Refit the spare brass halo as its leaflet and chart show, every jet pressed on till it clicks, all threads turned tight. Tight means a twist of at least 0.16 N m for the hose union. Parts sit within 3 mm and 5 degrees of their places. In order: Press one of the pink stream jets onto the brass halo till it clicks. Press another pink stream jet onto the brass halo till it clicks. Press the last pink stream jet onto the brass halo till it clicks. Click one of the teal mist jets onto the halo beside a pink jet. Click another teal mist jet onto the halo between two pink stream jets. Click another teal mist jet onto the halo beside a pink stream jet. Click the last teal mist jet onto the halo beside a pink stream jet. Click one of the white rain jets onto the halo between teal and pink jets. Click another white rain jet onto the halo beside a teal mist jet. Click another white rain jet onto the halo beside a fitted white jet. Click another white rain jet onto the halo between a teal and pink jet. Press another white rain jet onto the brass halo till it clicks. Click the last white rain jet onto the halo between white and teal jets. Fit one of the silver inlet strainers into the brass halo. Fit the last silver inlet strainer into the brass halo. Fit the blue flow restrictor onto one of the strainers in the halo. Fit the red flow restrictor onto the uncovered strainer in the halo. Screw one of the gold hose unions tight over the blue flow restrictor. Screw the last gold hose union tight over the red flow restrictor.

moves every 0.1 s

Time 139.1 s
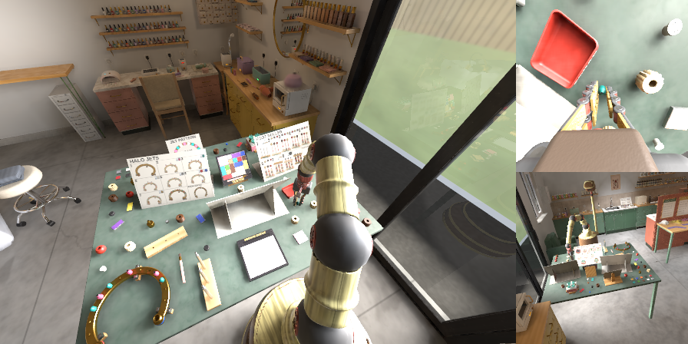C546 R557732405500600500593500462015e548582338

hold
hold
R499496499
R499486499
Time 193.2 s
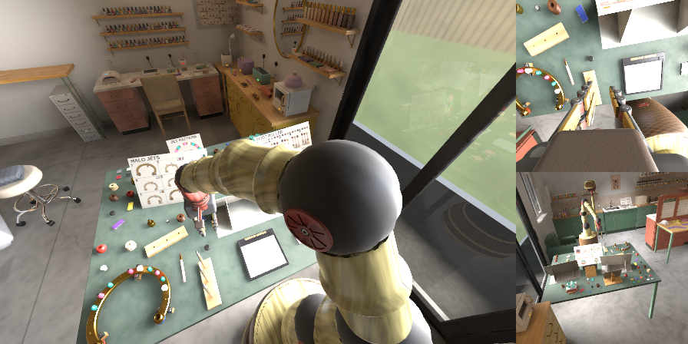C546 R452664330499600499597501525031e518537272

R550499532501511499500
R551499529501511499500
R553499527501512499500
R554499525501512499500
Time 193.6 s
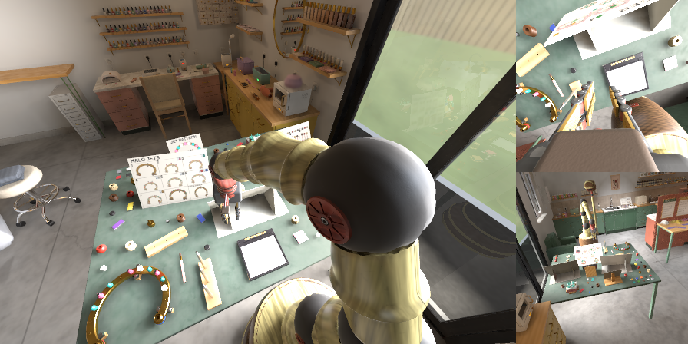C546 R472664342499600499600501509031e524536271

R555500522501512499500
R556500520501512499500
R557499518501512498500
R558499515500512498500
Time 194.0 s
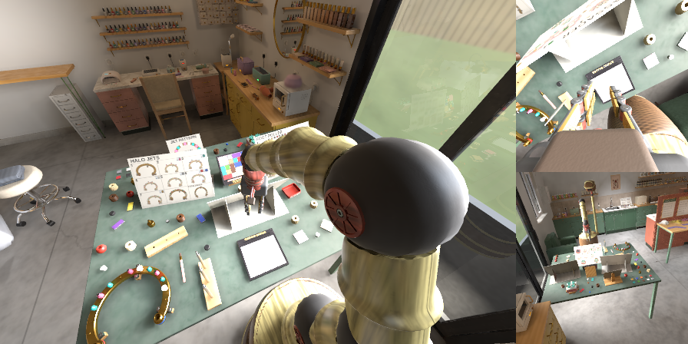C546 R497664351499600500599501490031e529536270

R558499512500513499500
R559499510500513499500
R559500507501512498500
R559500505501512498500
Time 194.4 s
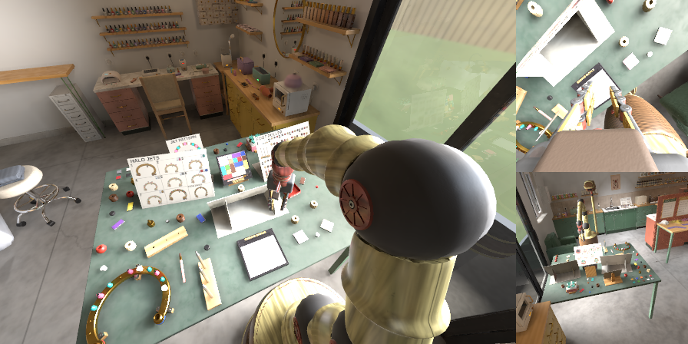C546 R518664355499600500597501474031e533536269

R559499503500513498500
R560499501500513499500
R560500500500513499500
R559501500500512498500
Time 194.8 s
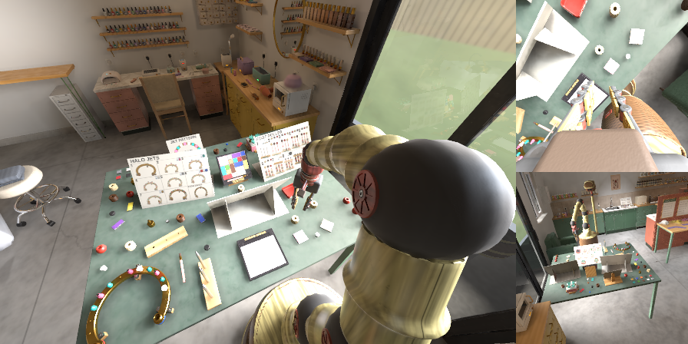C546 R545664356498600500589501454031e536536269

R558502500500512498500
R557509500500512498500
R554519500500512498500
R546531500500510499500
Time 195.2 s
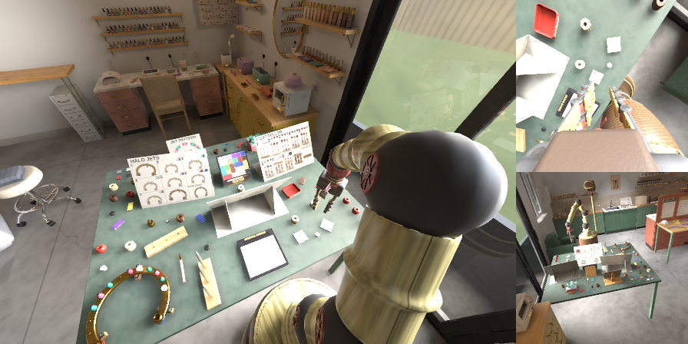C546 R567669356499600500580501440031e541537275

R534542500500507499500
R522550500500504498500
R511555499500502498500
R504557498
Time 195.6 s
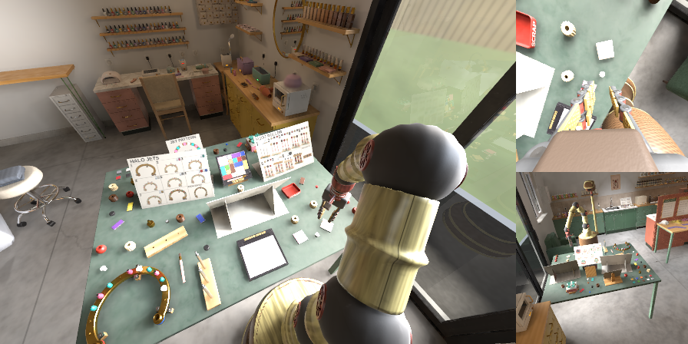C546 R575688356499600499577500436031e548544289

R500557498
R500553499
R500547499
R499536498
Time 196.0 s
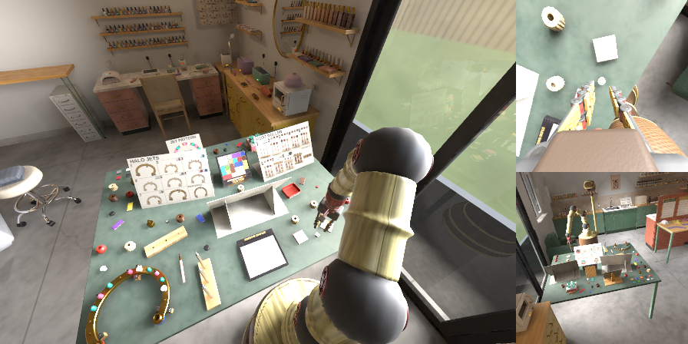C546 R575712356500600499577499436031e554554302

R499525498
R499515499
R499509498501500500500
R500504499
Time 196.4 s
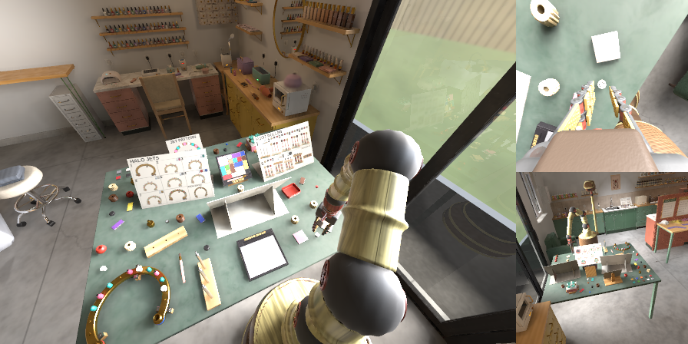C546 R575719356500600500577500436031e556558307

hold
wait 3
R499499499
R498499498
hold
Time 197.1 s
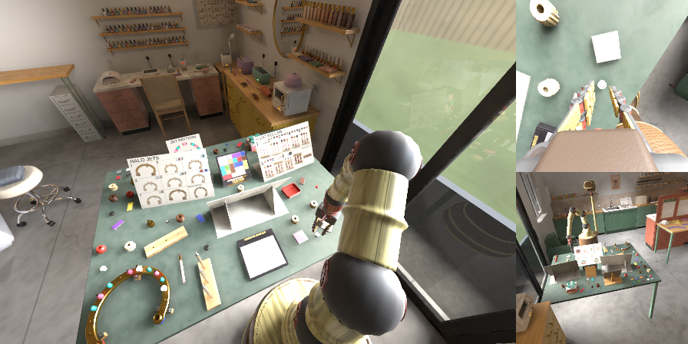C546 R575719356500600500577500436031e556559308

R498498498
hold
hold
R500509499
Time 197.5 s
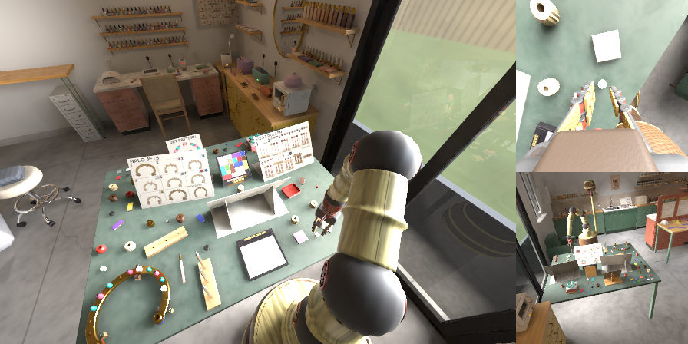C546 R575719356500600500577500436031e556558308

R500520499
R499524498
R499520499
R499514498
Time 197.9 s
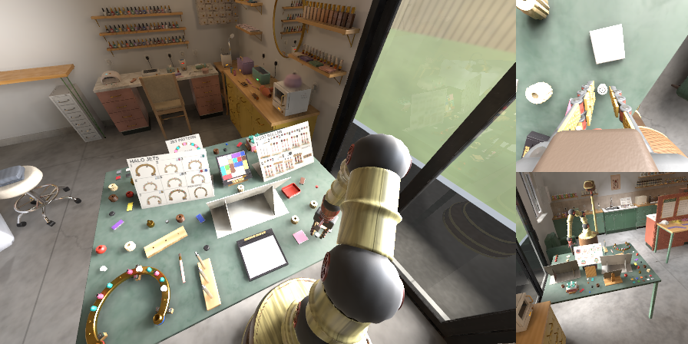C546 R575729355500600500577500436031e558564313

R500507498
R500502499
hold
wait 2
R500498499500500500468
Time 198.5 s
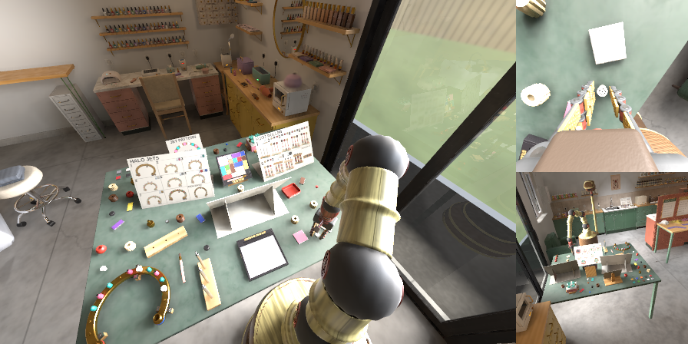C546 R575731356500600500577500436031e559566315

hold
hold
hold
hold
hold
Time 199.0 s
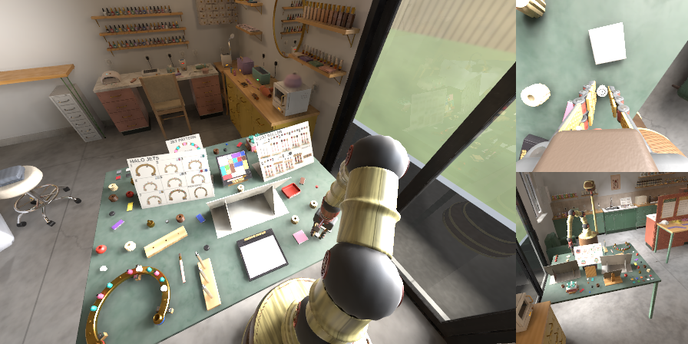C546 R575731356500600500577500436022e559566315

hold
hold
hold
hold
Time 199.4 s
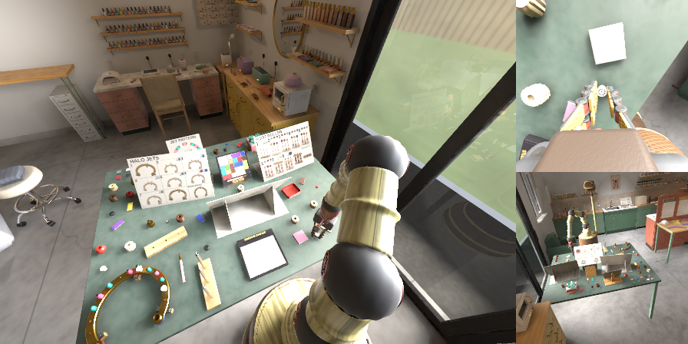C546 R575731356500600500577500436019e559566315

hold
hold
R499492498
R499481498
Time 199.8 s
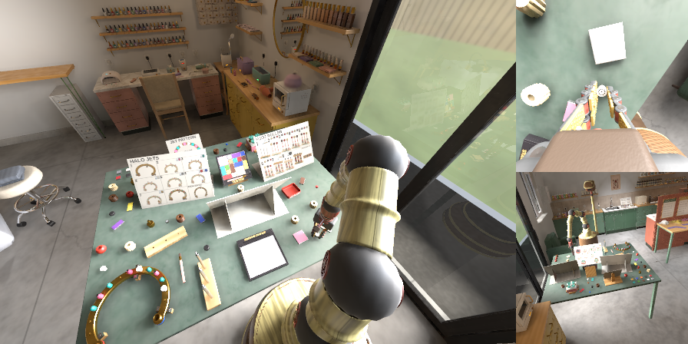C546 R575730355500600500577500436019e559565314

R499468499
R500458499
R500451499
R500446498
